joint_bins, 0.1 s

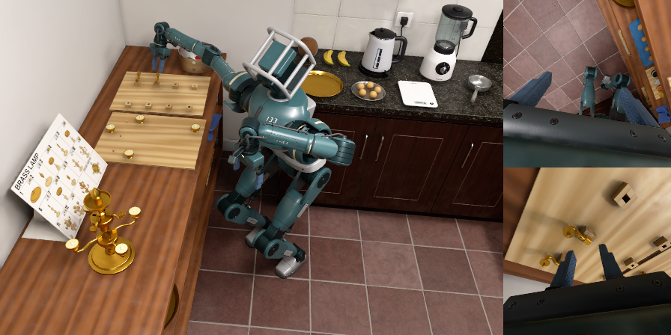R joints 96 107 -74 43 -89 101 108, 141 -786 102, 29 10 -95, -18 98 5, 39. L joints 147 47 -119 105 129 -97 50, 381 228 264, 0 0 -100, 0 -100 0, 110. Torso joints 245. Base. Camera 1158 1114 1407, -49 -54 -68, -77 64 4

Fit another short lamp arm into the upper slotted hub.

127 125 131 117 126 124 131 90 128 128 128 128 128 128 128 255 128 128 128 128
